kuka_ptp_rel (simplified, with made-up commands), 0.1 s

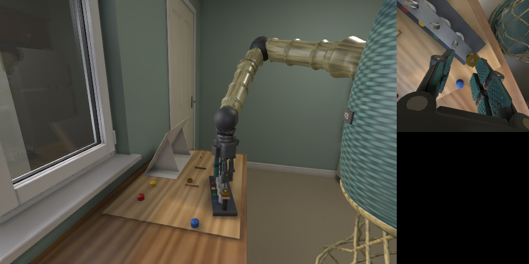R joints 106 40 45 129 -103 -56 37, 527 -145 177, 1 -1 -100, -78 63 -1, 40. Torso joints 824. Base. Camera 332 539 563, 39 -88 -28, -91 -41 1

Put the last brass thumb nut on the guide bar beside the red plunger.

PTP_REL {A1 0.92, A2 0.83, A3 -0.66, A4 -2.14, A5 2.60, A6 0.69, A7 -7.71}
SET_torso({t1 -3.3})
